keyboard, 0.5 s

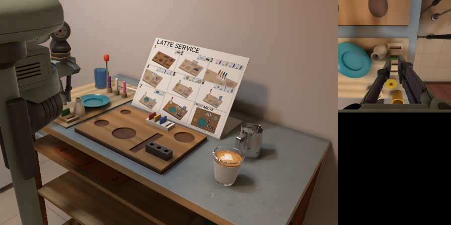R -352 458 1040, 0 100 0, -59 0 -81, 16. Base. Camera 546, 2 43 90, 100 -6 0

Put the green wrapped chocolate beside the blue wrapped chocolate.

> f2 e40
